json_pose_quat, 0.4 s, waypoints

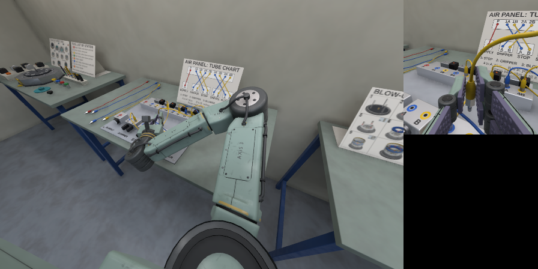R 656 366 976, 95 31 -9, 31 -95 1, 12. Base. Camera 234 25 1354, 69 21 -69, 30 -95 0
{"arm": {"position": [0.656, 0.366, 0.976], "rotation": [0.104, -0.729, -0.120, -0.666], "gripper": 0.012}, "base": [0.000, 0.000, 0.000]}

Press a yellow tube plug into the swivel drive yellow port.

{"arm": {"position": [0.658, 0.368, 0.927], "rotation": [0.097, -0.730, -0.126, -0.665], "gripper": 0.000}}
